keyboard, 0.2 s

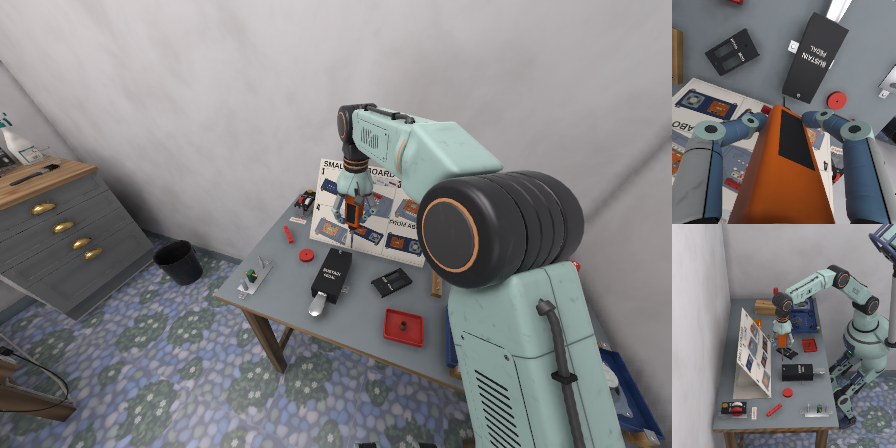R 48 404 494, 1 100 0, -88 1 47, 43, tips 0 -29 145, 27 15 145, -25 14 145. Base. Camera 617, 0 66 75, 100 0 0

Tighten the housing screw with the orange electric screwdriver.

> a30 w4 x15
